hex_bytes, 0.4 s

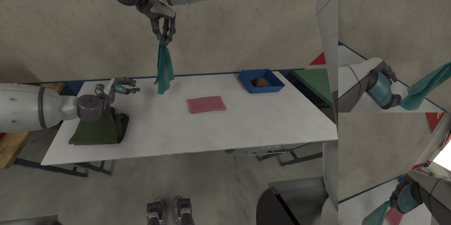R -21 233 586, 5 98 19, 83 -15 54, 0, tips 21 47 153, 30 62 155, 9 61 154. L -192 423 481, 78 41 47, 52 0 -86, 41, tips 21 -27 153, 30 -89 155, 6 -89 154. Base. Head -6 54. Camera 1486, 0 81 58, 100 0 0

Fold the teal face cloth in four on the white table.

800800800800800800FFF800800800800800800800800800800800800800800800A7F800800800800800800800800800800800800800800
